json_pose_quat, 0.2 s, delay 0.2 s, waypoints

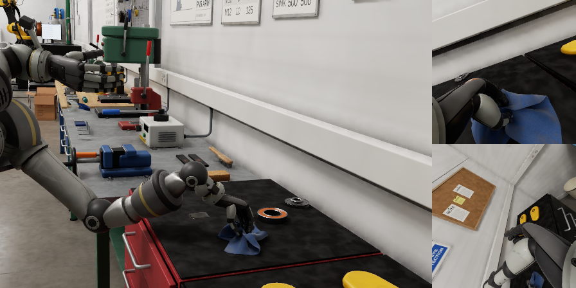R 625 58 466, 51 85 14, 84 -45 -31, 81, tips 13 -10 103, 18 89 104, 3 90 105, -11 90 102, -24 88 86. L 820 368 25, 37 -15 -92, -57 -82 -9, 16, tips 13 -28 103, 18 -55 104, 4 -58 105, -10 -55 102, -23 -57 92. Camera 1230 -726 525, -41 89 -22, 90 42 4
{"right": {"position": [0.625, 0.058, 0.466], "rotation": [0.473, -0.616, -0.229, -0.587], "gripper": 0.081, "thumb": [0.013, -0.010, 0.103], "index": [0.018, 0.089, 0.104], "middle": [0.003, 0.090, 0.105], "ring": [-0.011, 0.090, 0.102], "little": [-0.024, 0.088, 0.086]}, "left": {"position": [0.820, 0.368, 0.025], "rotation": [0.015, 0.931, -0.301, 0.204], "gripper": 0.016, "thumb": [0.013, -0.028, 0.103], "index": [0.018, -0.055, 0.104], "middle": [0.004, -0.058, 0.105], "ring": [-0.010, -0.055, 0.102], "little": [-0.023, -0.057, 0.092]}}

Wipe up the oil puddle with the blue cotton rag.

{"right": {"rotation": [0.474, -0.615, -0.227, -0.588]}, "left": {"position": [0.820, 0.368, 0.026], "rotation": [0.015, 0.931, -0.300, 0.206], "gripper": 0.018, "thumb": [0.013, -0.026, 0.103], "index": [0.018, -0.055, 0.105], "middle": [0.004, -0.057, 0.105], "ring": [-0.010, -0.053, 0.102], "little": [-0.023, -0.054, 0.092]}}
